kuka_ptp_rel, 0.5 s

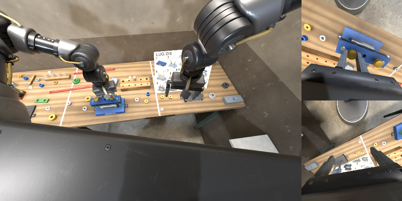R joints 122 12 -112 131 -59 14 -152, 374 -96 298, 0 0 -100, 0 100 0, 110. L joints 100 42 -124 126 -64 -11 -167, 410 290 147, 3 1 -100, -39 92 0, 26. Torso joints 868. Base. Camera 115 8 696, 48 6 -88, 12 -99 0

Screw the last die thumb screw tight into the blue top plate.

R: PTP_REL {A1 0.01, A2 0.02, A3 0.01, A4 0.06, A5 0.00, A6 -0.02, A7 0.03}
L: PTP_REL {A1 0.00, A2 -0.02, A3 0.01, A4 0.02, A5 -0.02, A6 -0.01, A7 0.17}
L: GRIP(40.3)
